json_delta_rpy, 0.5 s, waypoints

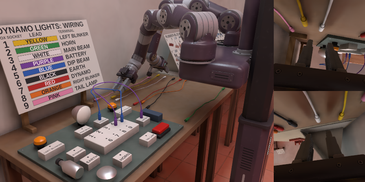R 481 -346 58, 1 -82 -58, 100 0 1, 32. L 480 122 57, -2 83 -56, -100 -2 0, 32. Base. Camera -266 1005 468, 55 -77 -34, -81 -58 0

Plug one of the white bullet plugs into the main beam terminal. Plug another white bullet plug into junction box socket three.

{"right": {"position": {"x": 3.2, "y": -0.5, "z": -37.7}, "rotation": {"roll": 0.0, "pitch": 0.2, "yaw": 0.4}}, "left": {"position": {"x": 2.3, "y": -0.5, "z": -36.7}, "rotation": {"roll": -0.3, "pitch": -0.2, "yaw": -1.0}}, "base": {"forward": 0.2, "left": 0.0, "turn_left": 0.0}}
